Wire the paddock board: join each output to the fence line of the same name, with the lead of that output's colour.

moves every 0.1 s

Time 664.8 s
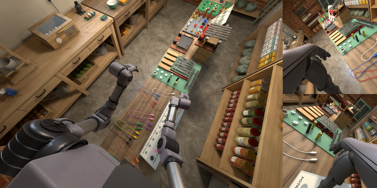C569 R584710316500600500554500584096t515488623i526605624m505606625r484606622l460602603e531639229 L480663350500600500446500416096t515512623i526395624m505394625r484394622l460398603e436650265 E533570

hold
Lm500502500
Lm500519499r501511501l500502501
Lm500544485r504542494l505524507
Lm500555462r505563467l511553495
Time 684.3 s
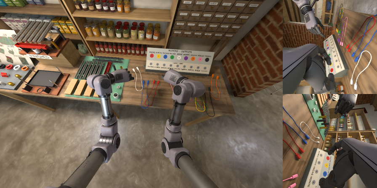C563 R545627348526567570409492541046t515505623i524589624m505544574r489540566l473538560e537643246 L473630352510567574401514501012t516473609i523434609m505457575r489460566l473462560e456640252 E500563

hold
R499508503
R498517506
R497528510
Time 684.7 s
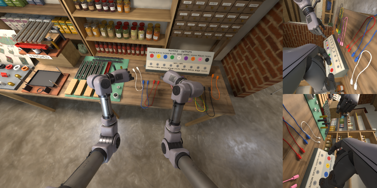C563 R544631349526567570409492541046t515505623i524589624m505544574r489540566l473538560e538643245 L473630352510567574401514501012t516473609i523434609m505457575r489460566l473462560e455640252 E500563

R496537514
R495542516
R495544516
R495545516
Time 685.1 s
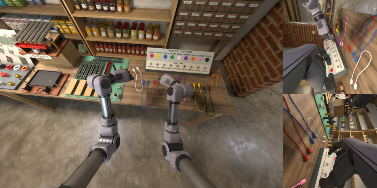C563 R543648356526567570409492541046t515505623i524589624m505544574r489540566l473538560e538645242 L473630352510567574401514501012t516473609i523434609m505457575r489460566l473462560e455640252 E500563

R495545516
R495543516
R496539515
R499532512
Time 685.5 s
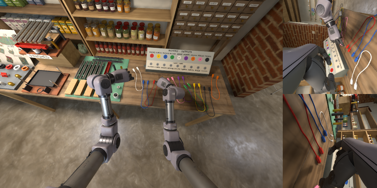C563 R541666363526567570409492541046t515505623i524589624m505544574r489540566l473538560e540645243 L473630352510567574401514501012t516473609i523434609m505457575r489460566l473462560e456640252 E500563

R501524510
R502518509
R502514507
R501509504
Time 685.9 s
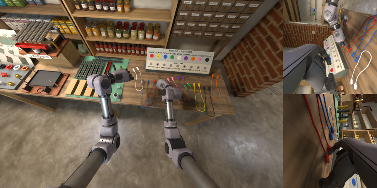C563 R542675366526567570409492541046t515505623i524589624m505544574r489540566l473538560e542644245 L473630352510567574401514501012t516473609i523434609m505457575r489460566l473462560e455640252 E500563

hold
hold
R500501500t500501498i500498498
R501502502t500504493i500495493
R501503503i500495493
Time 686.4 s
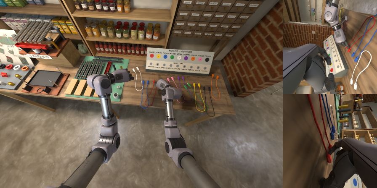C563 R542676367526567570409492541044t515506621i524586622m505544574r489540566l473538560e543644246 L473630352510567574401514501012t516473609i523434609m505457575r489460566l473462560e455640252 E500563

R502503503t501505493i500496493
R502503503t500506493i500495493
R501503503t500506493i500495493
R501503503500501500500t500505495i500495496
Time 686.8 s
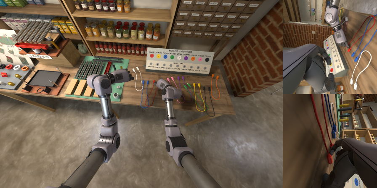C563 R542677369526567570409492541033t515514611i524579612m505544574r489540566l473538560e543643247 L473630352510567574401514501012t516473609i523434609m505457575r489460566l473462560e455640252 E500563

R501502503t500505497i500495498
R500502502t500504499i500495499
R500501501500501500500t500504500i500496500
Rt500506500i500495500
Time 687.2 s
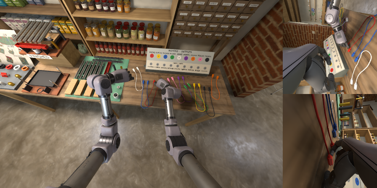C563 R543678369527567569410492542025t516519608i523573610m505544574r489540566l473538560e543643248 L473630352510567574401514501012t516473609i523434609m505457575r489460566l473462560e455640252 E500563

R500501499500501500500i500495500
R500501499500501501500i500495500
R500501500500501501500t500502500i500495500
R501501500500501501500i500495500
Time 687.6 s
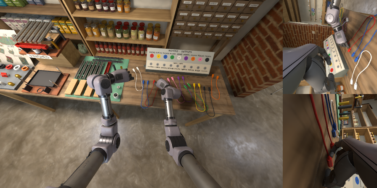C563 R543678369527567569411491544017t516524609i523568610m505544574r489540566l473538560e543643248 L473630352510567574401514501012t516473609i523434609m505457575r489460566l473462560e455640252 E500563

R501501500501502501500t500502500i500495500
R501501499501502501500t500503500i500495500
R500500499501502501500t500503500i500495500
R499501499501502502500t500503500i500495500
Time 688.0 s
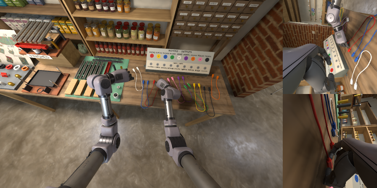C563 R543678369528567569412489546011t516527609i522562610m505544574r489540566l473538560e542643247 L473630352510567574401514501012t516473609i523434609m505457575r489460566l473462560e455640252 E500563

R499501500501502502500t500504500i500495500
Rt500504500i500495500
Rt500504500i500495500
Rt500503498i500497498
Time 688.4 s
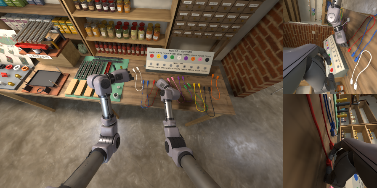C563 R542678369528567569413487548006t515530609i522557610m505544574r489540566l473538560e542643246 L473630352510567574401514501012t516473609i523434609m505457575r489460566l473462560e455640252 E500563

R501499499t501511495i499491494m500500497r500500497l500500498
R500492495t503518491i499485489
R501483492499499501500t503514493i499488492m500500497r500500497l500500497
R511477490497495504500t503509496i500492496m500500497r500500497
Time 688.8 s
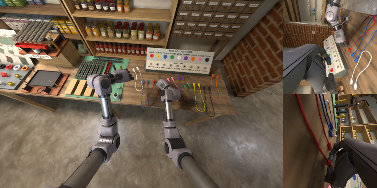C563 R543675367527567569413487547003t514532608i522556608m505544571r489540563l473538558e542644245 L473630352510567574401514501012t516473609i523434609m505457575r489460566l473462560e455640252 E500563

R523475489495491506500t503508496i499493496m500500497r500500497l500500498
R533477489494487507500t503510495i499491495m500500497r500500497l500500498
R535478489493486508500t503512494i499489494m500500497r500500497l500500498
R531481491494488508500t503514493i499488492m500500497l500500498
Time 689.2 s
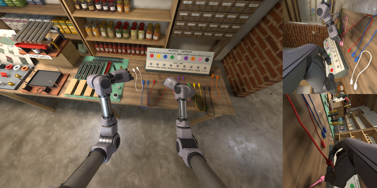C563 R554666362509575566408481534003t515532608i522556608m505544568r489540559l473538555e560644246 L473630352511567574401514501012t516473609i523434609m505457575r489460566l473462560e455640252 E500563

R522487494495491506500t504516492i499486491m500500497r500501497l500501498
R511494497t504518491i499484490m500500497l500501498
R503498499499498501500t504513494i499488493l500501498
R500499500t503508496i499492496m500501498r500501498l500501498
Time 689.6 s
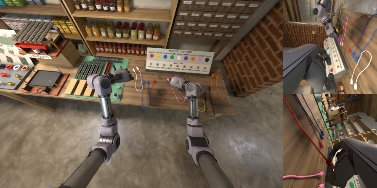C563 R559662360500578563406478527003t514532608i522555609m505544564r488541557l473539552e570641247 L473630352510567574401514501012t516473609i523434609m505457575r489460566l473462560e455640252 E500563

Rt503507497i499494497
R501500501m500501499r500502499l500501499
hold
R499500500 B500499500
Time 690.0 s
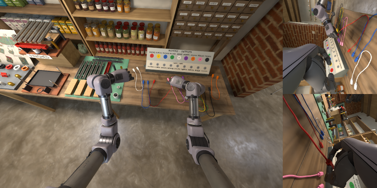C563 R559662360499578563406478527004t515532608i522555609m505545563r488543555l472540551e570641248 L473630352510567574401514501012t516473609i523434609m505457575r489460566l473462560e455640252 E500563

R497500501 B500498499
R494500501 B500496498
R491500502 B500494497
R488500502500499500500 B500492497
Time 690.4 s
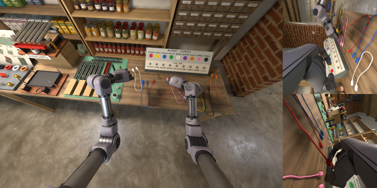C563 R557662361499578563406477527004t515532608i522555609m505545563r488543555l472540551e568641248 L473630352510567574401514501012t516473609i523434609m505457575r489460566l473462560e456640252 E500563

R486500502 B499491496
R483500502500499500500 B499489495
R481500502 B499487494
R479500503500499500500 B500486493
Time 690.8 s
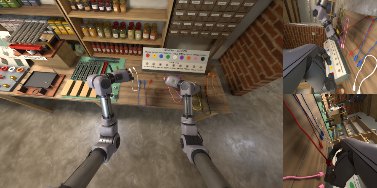C563 R549662362499578563406477526004t515532608i522555609m505545563r488543555l472540551e562642250 L473630352510567574401514501012t516473609i523434609m505457575r489460566l473462560e456640252 E500563

R478500503500498500500 B500486493
R475500503 B499485493
R476500503500498500500 B499484492
R477500502 B499484492
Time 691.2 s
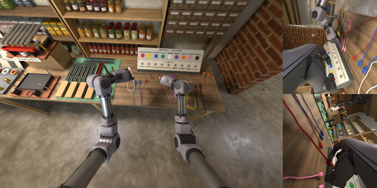C563 R539662363497578563405477523004t515532608i522555609m505545563r488543555l472540551e554641251 L473630352510567574401514501012t516473609i523434609m505457575r489460566l473462560e456640252 E500563

R477500503500499500500 B499484493
R475499503500499500500 B499484493
R476500502500498500500 B499485493
R479500502 B500486493
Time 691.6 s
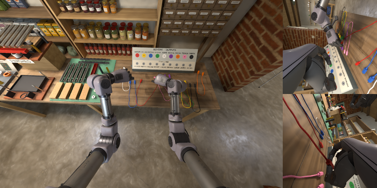C563 R529662365496578563405478521004t515532608i522555609m505545563r488543555l472540551e546640253 L473630352510567574401514501012t516473609i523434609m505457575r489460566l473462560e455640252 E500563

R479500502500499500500 B500487493
R481499502500499500500 B499488494
R484500501500499500500 B499489495
R487501500500499500500 B500491496
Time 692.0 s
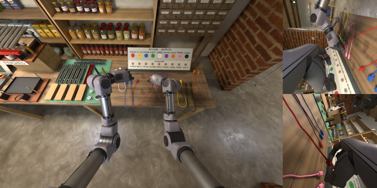C563 R521662365495578563405478520004t515532608i522555609m505545563r488543555l472540551e540639254 L473630352510567574401514501012t516473609i523434609m505457575r489460566l473462560e456640252 E500563

R490500501500499500500 B500493497
R491499501 B500495498
R495500500 B500497499
hold
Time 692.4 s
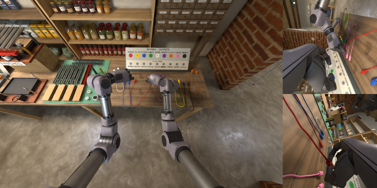C563 R517662365494578563404478519004t515532608i522555609m505545563r488543555l472540551e538638254 L473630352510567574401514501012t516473609i523434609m505457575r489460566l473462560e455640252 E500563

hold
R499500500
hold
hold
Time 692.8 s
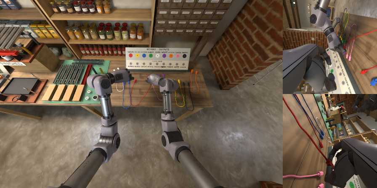C563 R517662365494578563404478519004t515532608i522555609m505545563r488543555l472540551e537638254 L473630352510567574401514501012t516473609i523434609m505457575r489460566l473462560e455640252 E500563

hold
L500507502500499500500t500497500i500503500
L499516505500497500500t501494498i500505498m500500499r500500499l500500499
L499528509500495500500t500499500i500501500r500501500l500501500
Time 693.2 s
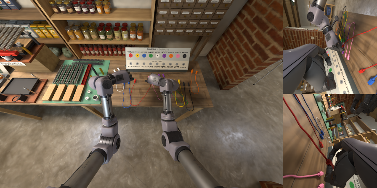C563 R517662365494578563404478519004t515532608i522555609m505545563r488543555l472540551e537638254 L473634354508567574401514499007t516469608i522438608m505457574r489460566l473462559e456640251 E500563

L498537512500493500500t500499499i500502499r500500499l500500499
L498543513500491500500t500493497i499507497m500500498r500500498l500500498
L498545514500491500500t500501500i500500501m500500501r500499500l500499500
L499544514500491500500t499502501m500500501r500500501l500500501
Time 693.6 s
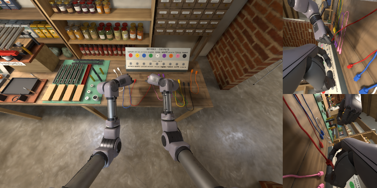C563 R517662365494578563404478519004t515532608i522555609m505545563r488543555l472540551e537638254 L471653360500567574402514487004t516467607i522440608m505457574r489460565l473462558e457642247 E500563

L498545515501491501500
L498544514501492501500t500501501
L498541513500493500500
L499532512500495500500
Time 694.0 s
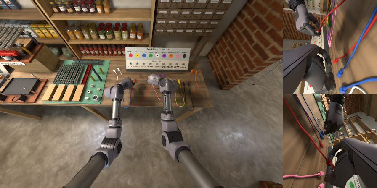C563 R517662365494578563404478519004t515532608i522555609m505545563r488543555l472540551e537638254 L470671366491567573404514476007t515469608i522437610m505457574r489460566l473462559e457643246 E500563

L499524511501497500500
L499518509
L499515507
L499508504
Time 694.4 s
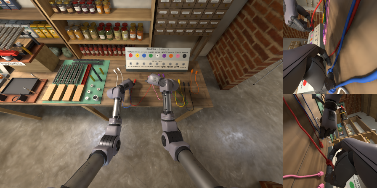C563 R517662365494578563404478519004t515532608i522555609m505545563r488543555l472540551e537638254 L470678369490567574404514474007t516469608i522437610m505457574r489460566l473462559e456642249 E500563

hold
L500501500
hold
hold
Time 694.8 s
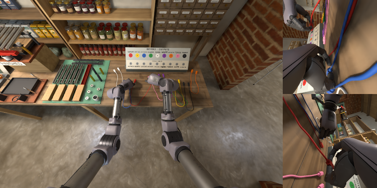C563 R517662365494578563404478519004t515532608i522555609m505545563r488543555l472540551e537638254 L470679369490567574404514474007t516469608i522437610m505457574r489460566l473462559e456641250 E500563

hold
L500500501500500498500t500498500i500502500
L500500501500500497500t500495500i500505500
L500500501t500495500
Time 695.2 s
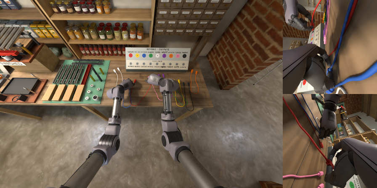C563 R517662365494578563404478519004t515532608i522555609m505545563r488543555l472540551e537638254 L470679370491567574405516474003t515467608i522441610m505457574r489460566l473462559e455641250 E500563

L500500501500500499500i499505500
Lt500502500
Lt501494497i499507496m500500499r500500499l500500499
Lt502485492i499514490m500500497r500500497l500500497
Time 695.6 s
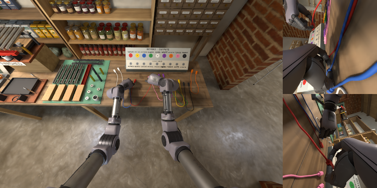C563 R517662365494578563404478519004t515532608i522555609m505545563r488543555l472540551e537638254 L470679370492567574405517474000t515465608i522445609m505457574r489460565l473462559e455641250 E500563

L500499499t504478488i499519486
L501490497t503484492i499515491m500500497r500500497l500500497
L501480495t503490496i499509495m500500497r500500497l500500498
L503475494500501500500t502495498i499506498m500500497l500500498
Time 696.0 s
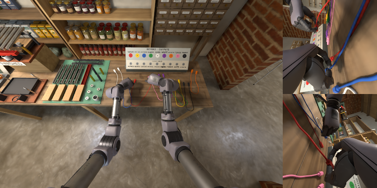C563 R517662365494578563404478519004t515532608i522555609m505545563r488543555l472540551e537638254 L470673368492567574405517474000t514461607i521447608m505456570r489460561l473462555e456642249 E500563

L507475494500504500500t502493497m500500497r500500497l500500498
L517483494500510500500i499507497m500500497l500499498
L527493495500515500500m500500497r500499497l500499498
L532499497500518500500
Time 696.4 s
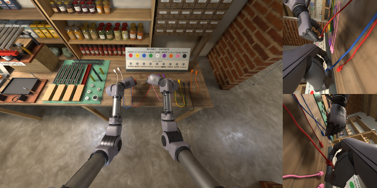C563 R517662365494578563404478519004t515532608i522555609m505545563r488543555l472540551e537638254 L479667366504567574402516490000t514462607i521447609m505456566r488459558l473462553e458641249 E500563

L533502498500518500500t503491496i499509495m500500497r500499498l500499498
L531505498500518500500t503488495i499511494m500499498r500499499
L529507497500517500500t503489495i499510494m500499498r500499499l500499499
L519513498500512500500t503488494i499511493r500499499l500499499
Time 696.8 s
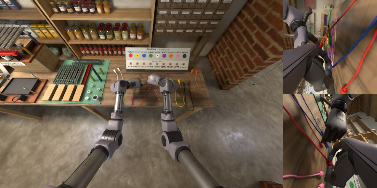C563 R517662365494578563404478519004t515532608i522555609m505545563r488543555l472540551e537638254 L493670364522567571403516515000t514461608i521448609m505455563r488458556l472460551e459637256 E500563

L510518499499506499500t503489495i499510494m500499499r500499499
L504521499499502499500t503491496i500508495r500499499
L501518500500501500500
L500512500
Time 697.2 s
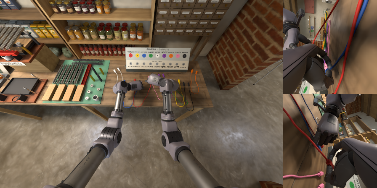C563 R517662365494578563404478519004t515532608i522555609m505545563r488543555l472540551e537638254 L495678364525567570403517519000t514462608i521448609m505455563r488457555l472460550e458635258 E500563

Rt503507496
hold
Rt503511496i499491496
hold
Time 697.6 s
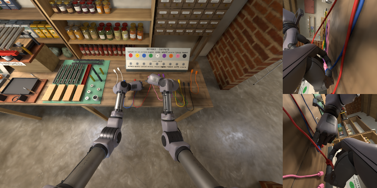C563 R517662365494578563404478519004t516532608i522555609m505545563r488543555l472540551e537638254 L495678364525567570403517519000t514462608i521448609m505455563r488457555l472460550e457635258 E500563

hold
hold
Lt502496497i500503497m500501503r500501503l500501502
Lt502505500i501494500m500501506r500503506l500501504
Lt501510501i501488501m500502509r500502506l501503506
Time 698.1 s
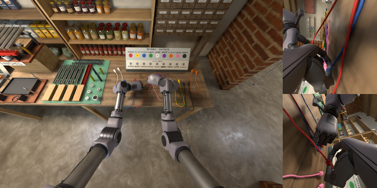C563 R517662365494578563404478519004t516532609i522555609m505545563r488543555l472540551e537638254 L495678364525567570403517519000t515464607i522444609m505456567r488459560l473461553e457635258 E500563

Lt501511501i501488501m500501508r500502507l501502506
Lm500500506r500500506l500501505
Lt500503500r500500504
hold
hold
